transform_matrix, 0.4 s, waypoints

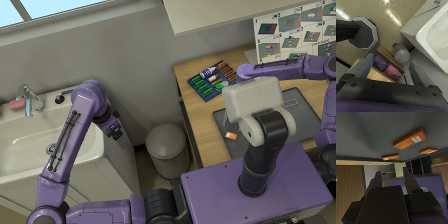R 375 -90 861, -67 50 -54, -60 -80 0, 55. L 340 340 1081, 1 0 -100, 86 50 0, 93. Base. Camera -155 168 1827, 58 -2 -82, -23 -96 -14
right matrix: 0.436 -0.599 -0.672 0.375 -0.323 -0.801 0.504 -0.090 -0.840 -0.002 -0.543 0.861; gripper: 0.055
left matrix: -0.504 0.864 0.005 0.340 0.864 0.504 0.000 0.340 -0.002 0.004 -1.000 1.081; gripper: 0.093
base: 0.000 0.000 0.000

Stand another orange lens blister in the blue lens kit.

right matrix: 0.433 -0.610 -0.664 0.369 -0.340 -0.793 0.506 -0.087 -0.835 0.007 -0.550 0.823
